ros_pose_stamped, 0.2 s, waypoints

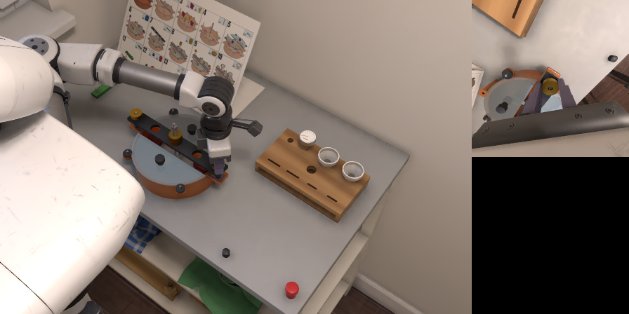R 598 -16 933, 0 0 -100, -70 -71 0, 30. Base. Camera 10 -496 1949, 49 36 -80, 59 -80 1
pose: {position: {x: 0.5982, y: -0.0164, z: 0.9330}, orientation: {x: 0.925, y: -0.380, z: 0.000, w: 0.001}}
gripper: {position: 0.0303}
base: {forward: 0.0000, left: 0.0000, turn_left: 0.000}

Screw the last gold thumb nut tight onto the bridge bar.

pose: {position: {x: 0.5990, y: -0.0159, z: 0.9320}, orientation: {x: 0.896, y: -0.444, z: 0.000, w: 0.001}}
gripper: {position: 0.0453}
